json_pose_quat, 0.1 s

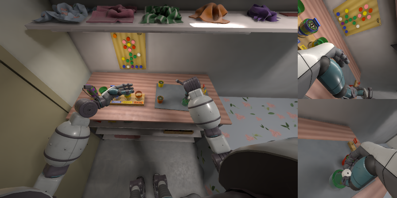R 581 -409 105, 0 1 -100, 52 -86 -1, 20, tips 22 38 153, 34 78 154, 9 79 154. L 551 40 298, 9 -100 0, -86 -7 50, 80, tips 22 -8 153, 34 -108 155, 9 -108 154. Base. Head -8 53. Camera 123 -10 745, 60 -9 -80, -15 -99 0
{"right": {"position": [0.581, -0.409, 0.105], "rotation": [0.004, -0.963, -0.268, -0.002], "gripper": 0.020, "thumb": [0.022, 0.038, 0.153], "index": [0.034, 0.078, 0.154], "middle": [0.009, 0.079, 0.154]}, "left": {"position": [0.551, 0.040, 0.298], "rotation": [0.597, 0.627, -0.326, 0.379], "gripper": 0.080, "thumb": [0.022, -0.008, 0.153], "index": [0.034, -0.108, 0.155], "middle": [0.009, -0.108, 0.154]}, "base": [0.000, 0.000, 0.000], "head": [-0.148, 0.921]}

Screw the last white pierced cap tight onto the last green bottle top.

{"right": {"position": [0.581, -0.409, 0.103], "rotation": [0.000, -0.966, -0.258, 0.002], "gripper": 0.006, "thumb": [0.025, 0.059, 0.146], "index": [0.032, 0.067, 0.151], "middle": [0.009, 0.069, 0.150]}, "left": {"position": [0.551, 0.039, 0.298]}}
